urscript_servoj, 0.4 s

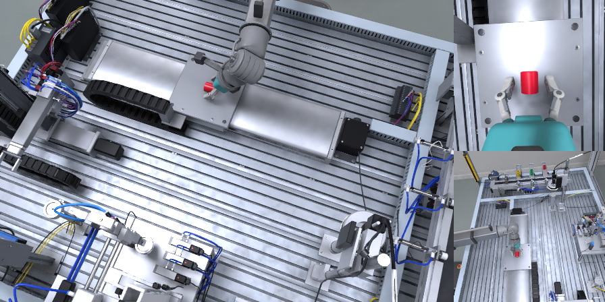R joints 82 125 125 -33 -94 96, 39 -723 887, -55 0 -84, 0 100 0, 49. Torso joints 550. Camera 312 -1224 1877, -15 32 -94, 94 35 -3
servoj([1.4384, 0.125, 0.125, -0.5773, -1.6437, 1.6810])
rq_move(76)
set_torso([0.550])

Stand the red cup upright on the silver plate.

rq_move(65)
set_torso([0.554])
